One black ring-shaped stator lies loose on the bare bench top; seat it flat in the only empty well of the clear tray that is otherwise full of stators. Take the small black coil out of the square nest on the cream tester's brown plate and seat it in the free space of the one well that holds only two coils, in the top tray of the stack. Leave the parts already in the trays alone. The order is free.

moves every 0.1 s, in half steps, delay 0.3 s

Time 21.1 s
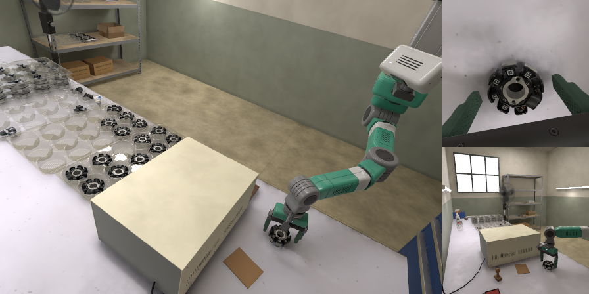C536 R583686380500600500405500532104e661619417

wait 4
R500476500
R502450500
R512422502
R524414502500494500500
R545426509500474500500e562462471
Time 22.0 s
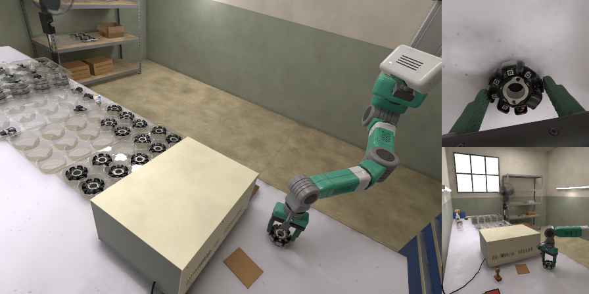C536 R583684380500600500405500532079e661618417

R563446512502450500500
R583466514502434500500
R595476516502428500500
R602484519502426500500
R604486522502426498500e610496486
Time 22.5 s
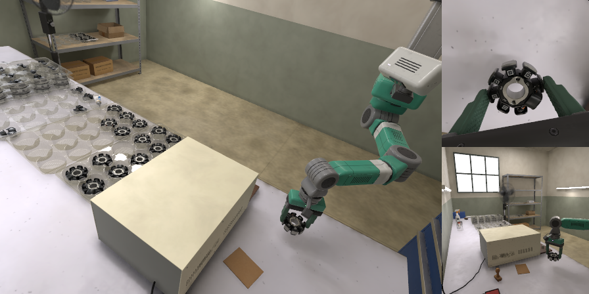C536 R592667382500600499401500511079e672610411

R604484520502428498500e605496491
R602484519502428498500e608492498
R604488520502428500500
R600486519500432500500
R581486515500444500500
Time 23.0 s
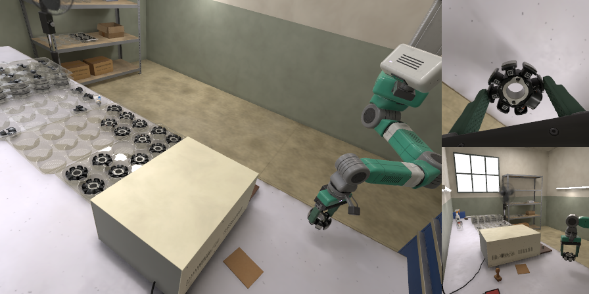C536 R616663387500600499412500453079e698609406

R557490511502458498500
R531494506502476498500
hold
hold
hold
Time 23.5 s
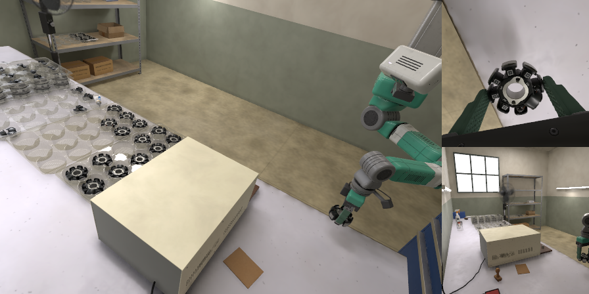C536 R636661391500600500443500418079e720610408

B500499500
B500495500
B500490500
B501484500
B501479500
B500474500
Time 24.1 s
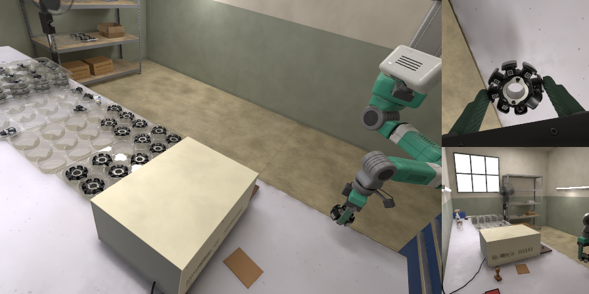C536 R636661391500600500444500417079e720610409

B500469500
B501463500
B501459500
B501455501
B502450501
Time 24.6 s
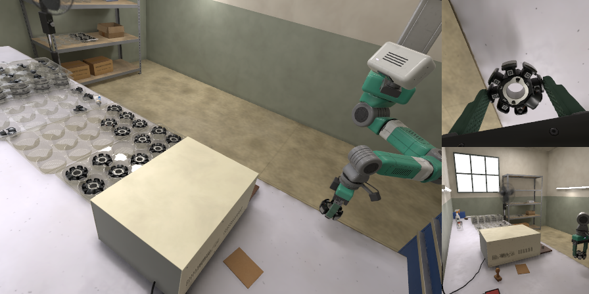C536 R627661397500600500444500417079e710610415

B502446500
B501442500
B501439500
B501435501
B501433500
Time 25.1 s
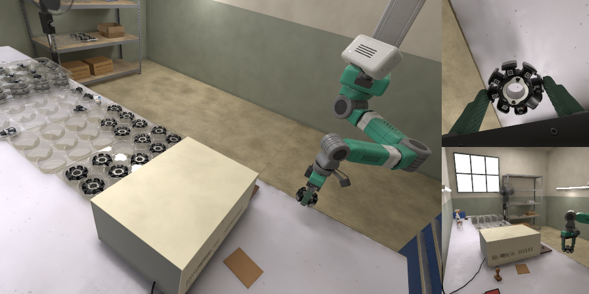C536 R605661410500600500444500417079e689610428

B502431500
B502429500
B501427501
B501426501
B502425501
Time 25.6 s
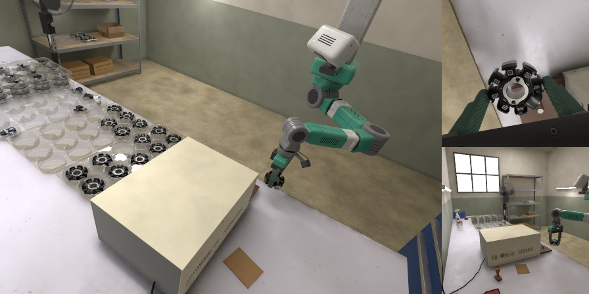C536 R579661427500600500444500417079e660610447

B502424500
B501423500
B501424500
B502424501
B502425501
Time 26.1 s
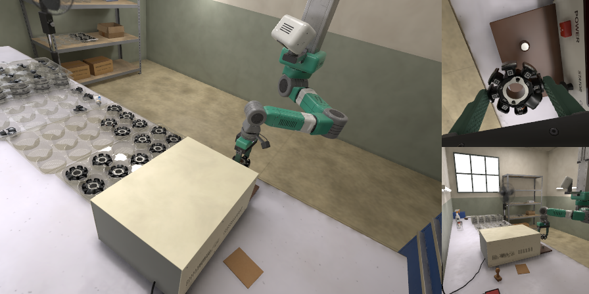C536 R542661449500600500445500417079e627610468

B501426500
B501428500
B502431500
B501433501
B501435500
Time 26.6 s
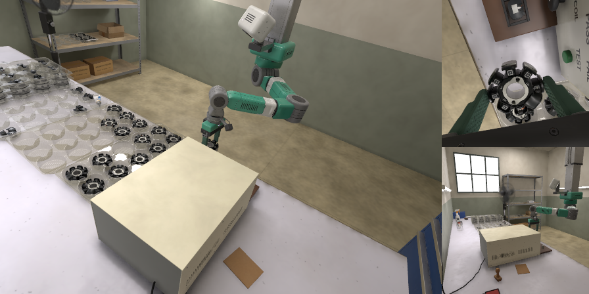C536 R509661471500600500445500417079e593610489

B501439500
B501442500
B501446501
B501450501
B501454500
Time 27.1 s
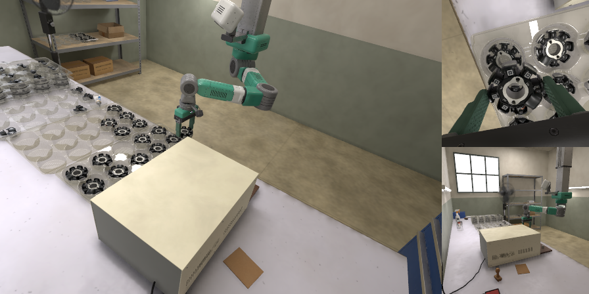C536 R479661490500600500445500417079e563610508

B501459500
B500464500
B500469500
B501473500
B501478500
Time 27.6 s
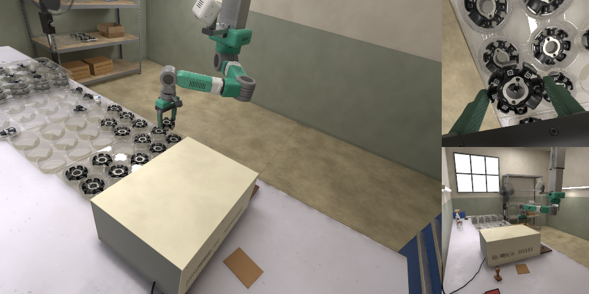C536 R457661503500600500445500417079e541610522

R500498498 B500484500
B500489500
hold
hold
hold
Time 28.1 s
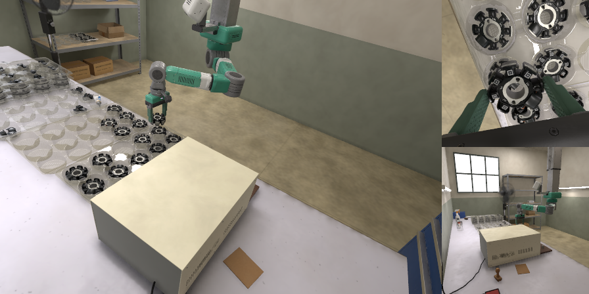C536 R446661510500600500445500417079e530610529

hold
hold
hold
hold
R487502481
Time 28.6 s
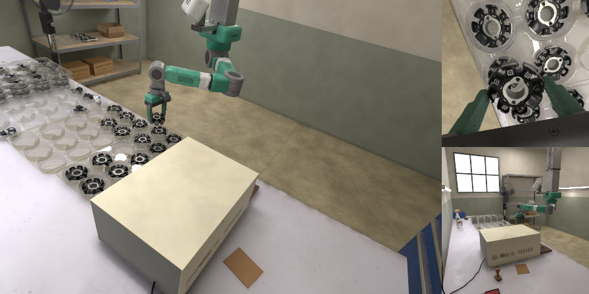C536 R445661511500600500445500417079e529610529

R473504462
R451508436
R440510419e421498489
R432514408e406496490
R430514405e399496497
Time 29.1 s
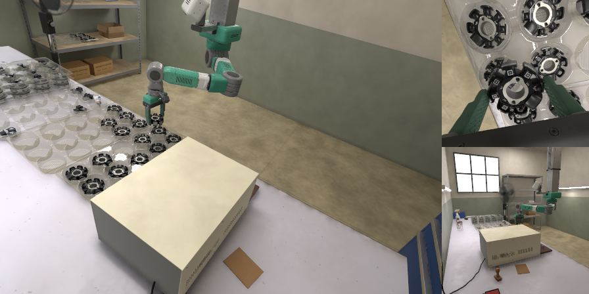C536 R443661508500600500445501417079e526610529

R429514403e384498502
R428514405e375500513
R435520412e374504523
R446528429e376506530
R466542455e413514528
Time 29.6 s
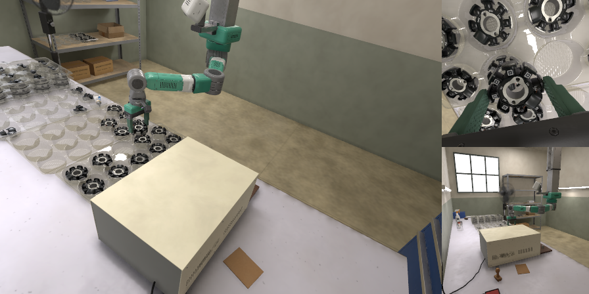C536 R428665487501600501445501417079e503610527

R482550476e450526519
R496550491e484524509
R499548496e495522507
R498538498
R498534500
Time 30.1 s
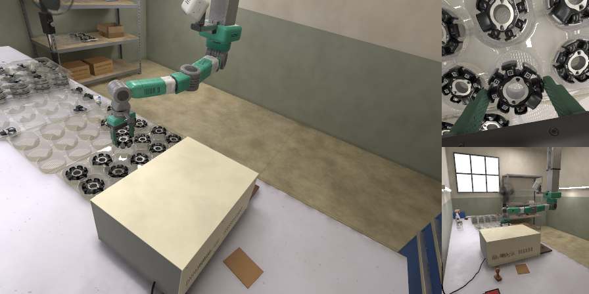C536 R417673472500600501445501417079e478613533

R500528500
R500518500
R500508498
hold
hold
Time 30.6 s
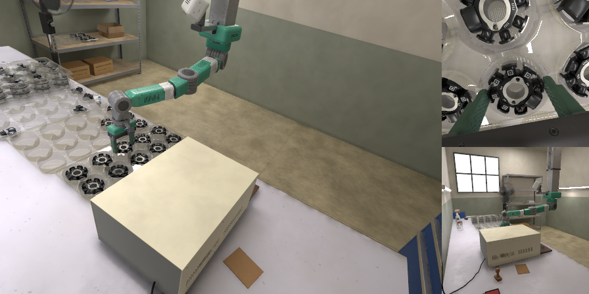C536 R417684472500600500445500417079e476618534

R498502500500500500510
hold
hold
hold
hold
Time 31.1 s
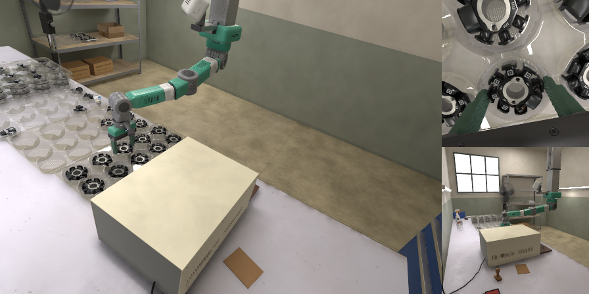C536 R417685472500600500445500417085e476618534

hold
R500478502
R502454502
R506426499
R513416498500502500460
R531422506500516500460e553458477
R555440512500534500462
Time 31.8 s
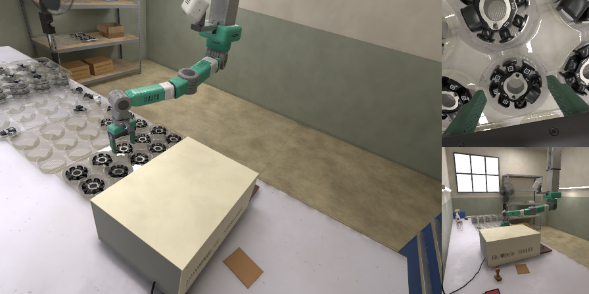C536 R416683472500600500445500417089e477617533

R586466516502552498500
R606484520502564498500
R618498522502570500500
R623502525502570500500
R624502523502570500500e631502508
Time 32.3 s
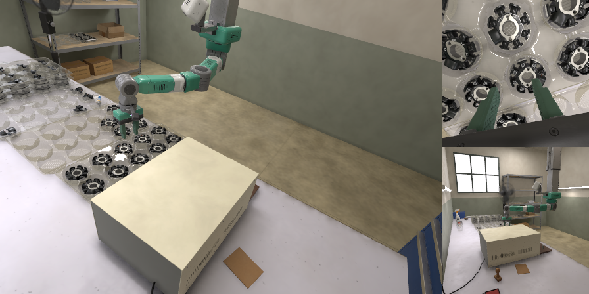C536 R426665474500600499430500429048e493609528

R620502521502572498500e619500516
R618502512502572498500e608500522
R617504506502570498500e599504527
R617504496502568498500e588502529
R616506487502564498500e578500529
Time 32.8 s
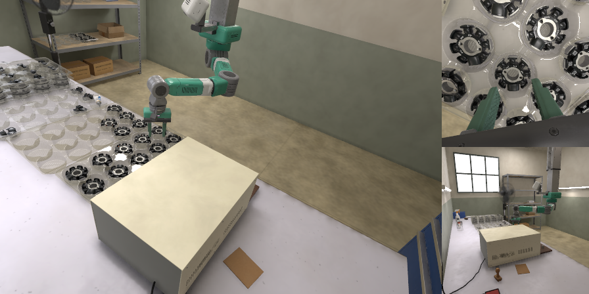C536 R455664479500600499402500480048e526610529

R623508472502548500500e570502529
R630510459502532500500e560502528
R631508443500520500500e545502523
R623514432500518498500e524506515
R616512424498516498500e507502505
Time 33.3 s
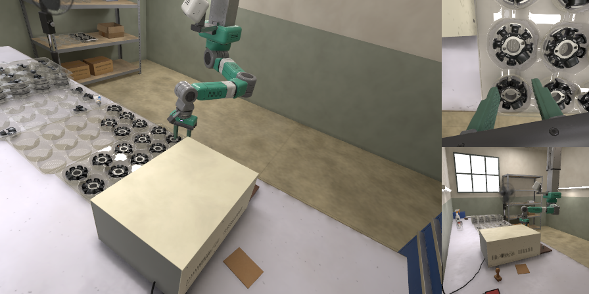C536 R483666477500600500405500533048e547611535

R615514420498516500500e491502494
R611512419498516500500e476500487
R604512424500516500500e461500482
R583510438498512498500e457498480
R559506456498508498500
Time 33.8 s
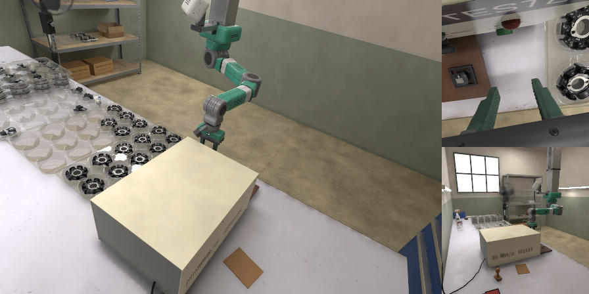C536 R513668461500600500412500547048e552611538

R531502475
hold
hold
hold
hold
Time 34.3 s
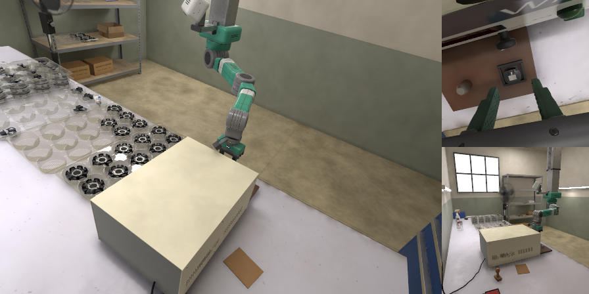C536 R532670449500600501417499555048e543611534

R500520498500498500500
R500538498500496500500
R498550500500496500500
R500548500
R500544498498498500500
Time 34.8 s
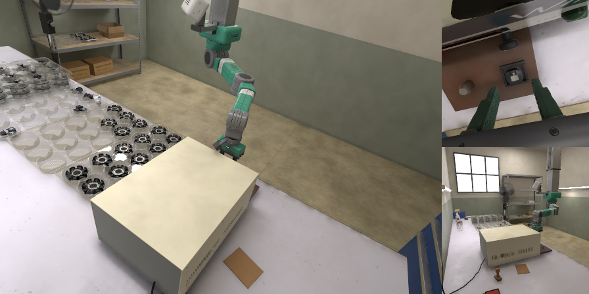C536 R532671448500600500416500555048e543612534

R500534498
R500520500
R500508500500500500500
hold
hold
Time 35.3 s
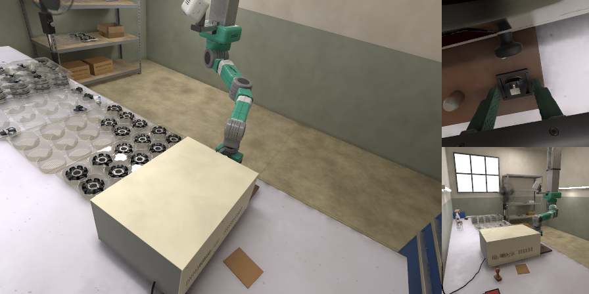C536 R531682448500600500415500553048e542617534

R500500500500500500472
hold
hold
hold
hold
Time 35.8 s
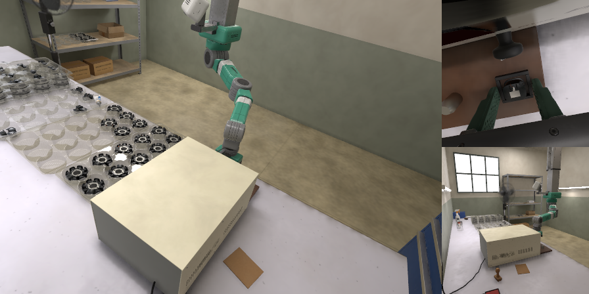C536 R532683448500600500415500553037e541618534

hold
R500474500
R498448502
R486424512500504500500e525458507
R468422531502508500500e538456513
R436436557502516500500e554466525
R409456581502524500500
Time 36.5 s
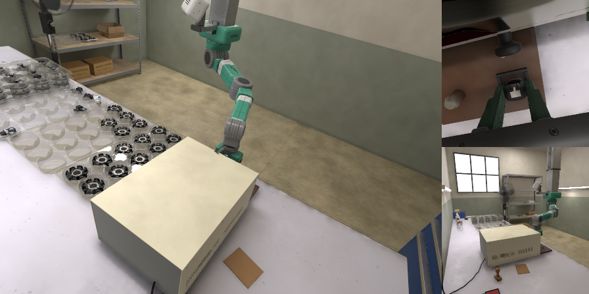C536 R531679448500600500415500553029e542616534

R392472598502530500500
R387476601502530502500e533492518
R384480598502530502500e517494509
R382484596504528503500e500496498
R379486593504530501500e484500489
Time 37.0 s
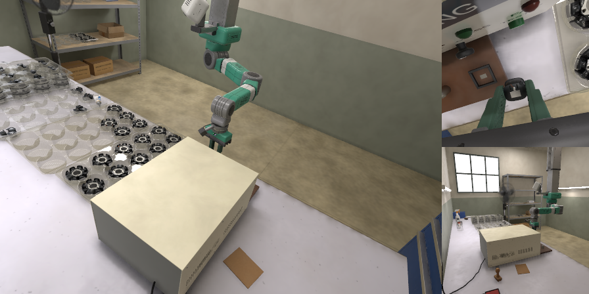C536 R515665462501600499424501565029e554609539

R377486589502534500500e469494482
R374488586502538500500e456494475
R372490586502542502500e446498472
R371490581502544502500
R369492579502542500500
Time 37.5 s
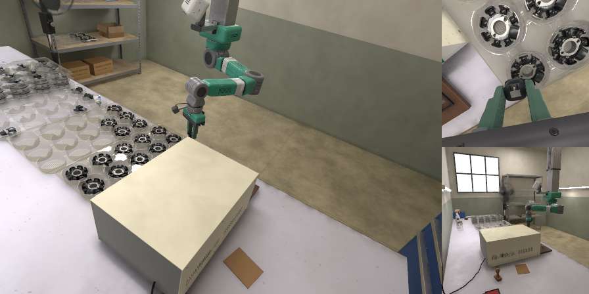C536 R487660484501600499442501582029e554608539

R367494579502542500500
R367492577502540500500
R370492575500540502500
R370492575500540502500
R369492577500540500500
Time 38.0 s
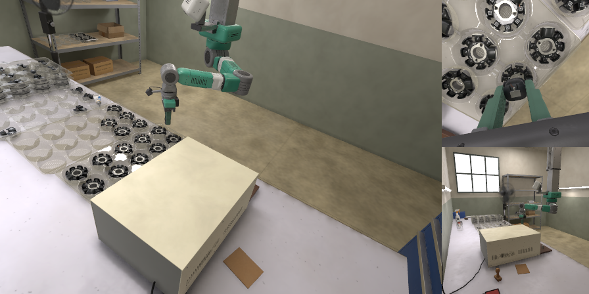C536 R456658503501600500474500596029e537608532

R369492577500540500500
R370492575500540502500
R372492573500540502500
R372492573500540502500
R370492575500540500500
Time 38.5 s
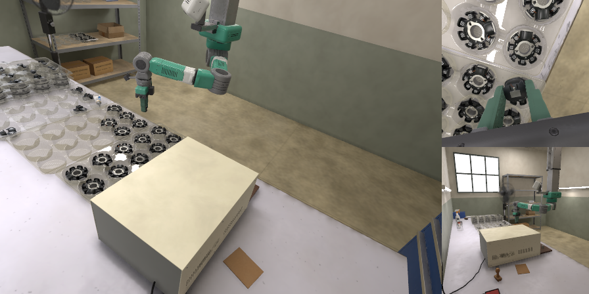C536 R428657520501600500504500600029e510608527

R370492575500540500500
R370492575500540502500
R370492575500540502500
R370492575500540502500
R372492572500538502500
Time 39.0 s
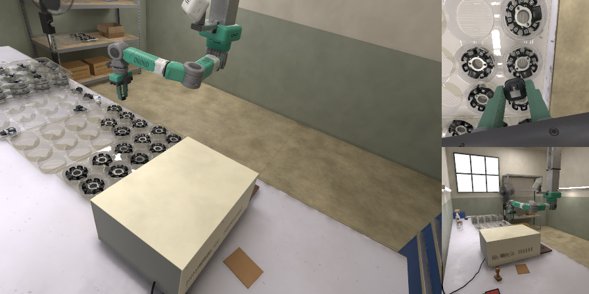C536 R394654540501600500540499592029e478608533

R379492569499538504500e393456592
R402494555499530504500e413460583
R430492538499522504500e441472566
R464496518e471496535
R487500504
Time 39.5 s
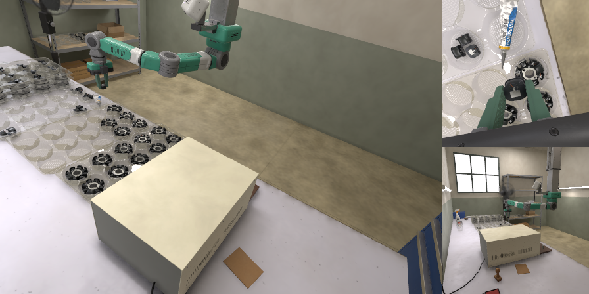C536 R363653558501600501568499574029e448605551

hold
hold
hold
B500498500
B500491500
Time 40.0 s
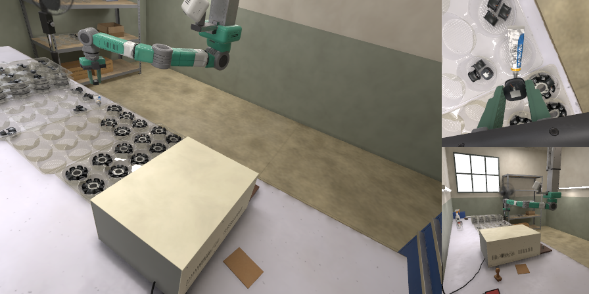C536 R354652563500600500574500567029e440602560

B500480500
B500468500
B501458500
B501450500
B501443500
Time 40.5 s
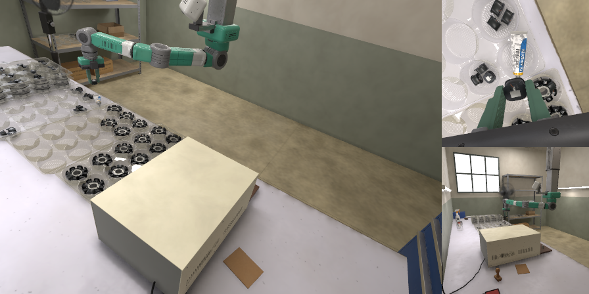C536 R350652565500600500574500567029e437602562

B501437500
B501433500
B501431500
B501431500
B501433500
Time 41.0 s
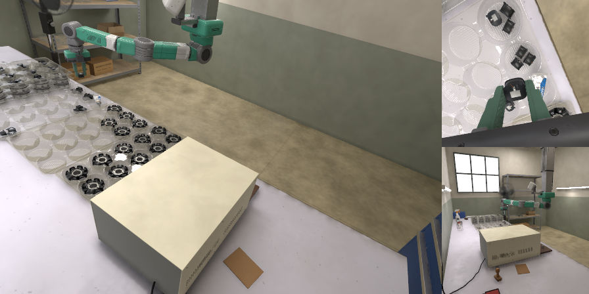C536 R324652581500600500574500567029e414602577

B501436500
B501441500
B501448500
B501456500
B500464500
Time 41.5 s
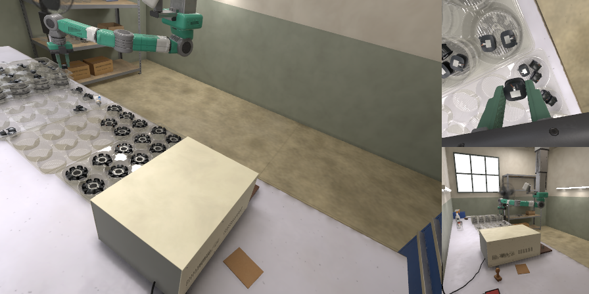C536 R297652599500600500574500567029e383602596

B500474500
B500485500
hold
hold
hold
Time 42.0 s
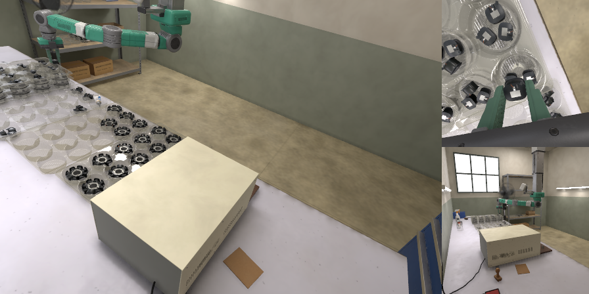C536 R277652611500600500574500567029e364602608

hold
hold
hold
hold
R501518506500502500500
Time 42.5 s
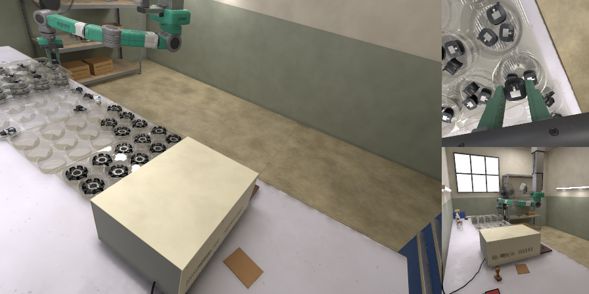C536 R277652611500600500574500567029e364602608

R502536511500504500500
R504552513500504500500
R502552511500504500500
R501550506
R499546504
R500542502
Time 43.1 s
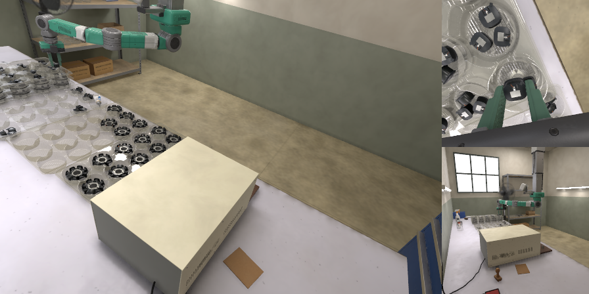C536 R278659613500600500576500565029e364605608

R500538500
R500530500e500510500
R500520500
R500510500
hold
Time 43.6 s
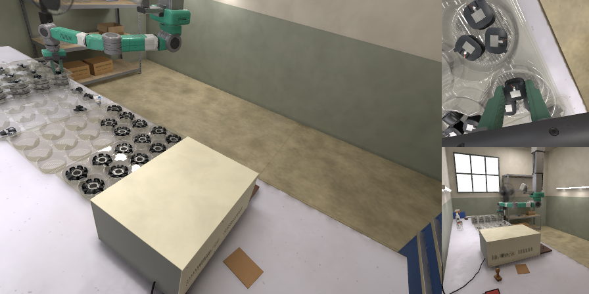C536 R278670614500600500576500565029e364611607

hold
R500500500500500500510
R500500500500500500507
hold
hold
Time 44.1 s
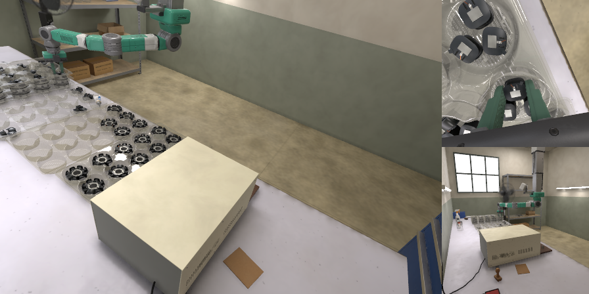C536 R278672614500600500576500565029e364612607

R500498500
R500482500
R500462500
R500442500
R500430500500500500540
R504420501500500500540e500454500
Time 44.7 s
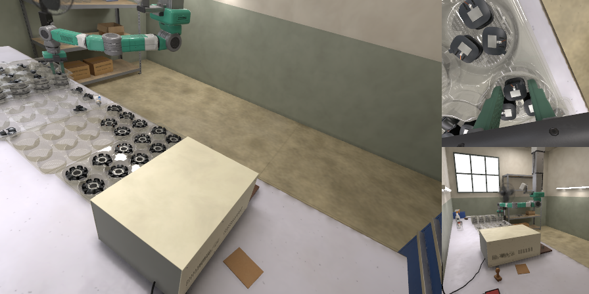C536 R278672614500600500576500565036e364611607

R509412504500500500533
R527412509
R540418516
R540436516
R530456514
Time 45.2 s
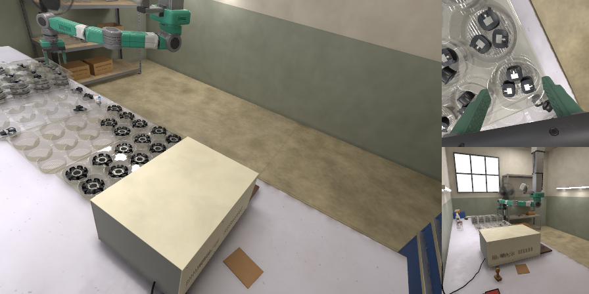C536 R278654614499600500576501565078e365602607

R517476507
hold
hold
hold
hold
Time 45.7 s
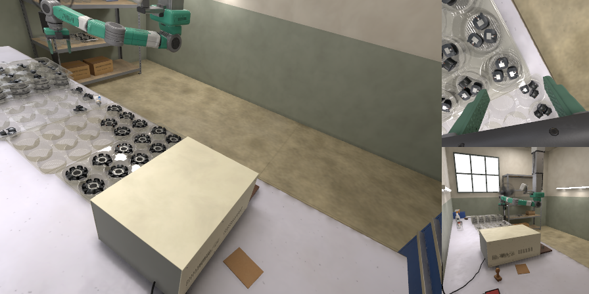C536 R286639617499600500576501565080e370596602

hold
hold
hold
hold
hold
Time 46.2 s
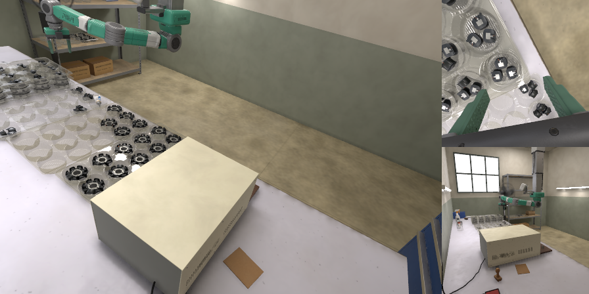C536 R286639617499600500576500565080e370596602

hold
hold
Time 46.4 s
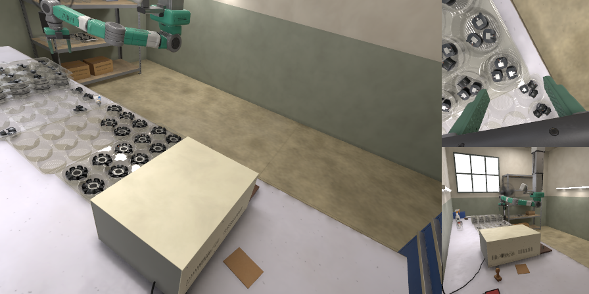C536 R286639617500600500576500565080e370596602

hold
hold
hold
hold
hold
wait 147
done
